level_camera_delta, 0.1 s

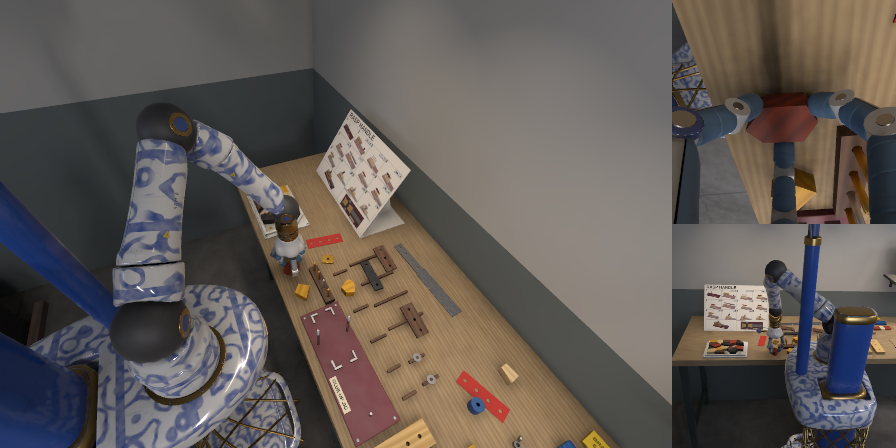R -111 813 566, 0 100 1, 98 0 -19, 39, tips 0 -27 147, 25 15 147, -23 13 147. Base. Camera 842, 3 74 68, 100 -4 0

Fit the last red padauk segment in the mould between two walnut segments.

R500499501500500500484t500506497i493496497m509495496
